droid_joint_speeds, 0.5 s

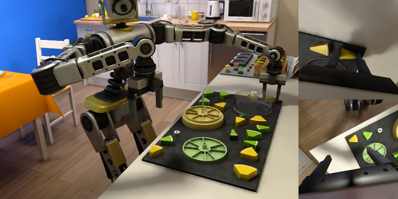R joints 88 59 -73 112 -85 104 -126, 400 -251 1013, 0 0 -100, 0 100 0, 110. L joints 86 47 -106 45 -79 75 101, 546 458 852, 0 1 -100, 97 24 0, 48. Torso joints 398. Base. Camera 984 -874 1411, -62 68 -39, 75 66 -5

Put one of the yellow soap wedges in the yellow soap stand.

[0.00, 0.00, 0.00, 0.00, 0.00, 0.00, 0.00, 0.00, 0.08, 0.03, 0.00, 0.06, -0.02, 0.07, 0.01, 0.66, 0.000, 0.000, 0.000, 0.000]
